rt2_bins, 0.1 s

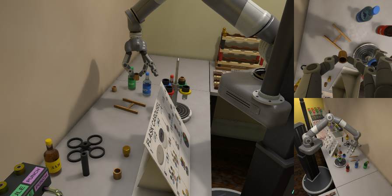R 566 340 211, -12 0 -99, -19 -98 2, 23, tips 0 -25 175, 30 98 175, 0 21 178, -30 96 176. Base. Camera -480 758 660, 80 -37 -47, -40 -91 3

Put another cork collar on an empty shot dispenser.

0 120 114 134 127 130 153 241 128 128 128 128 128 128 128 128 128 128 128 128 128 128 128
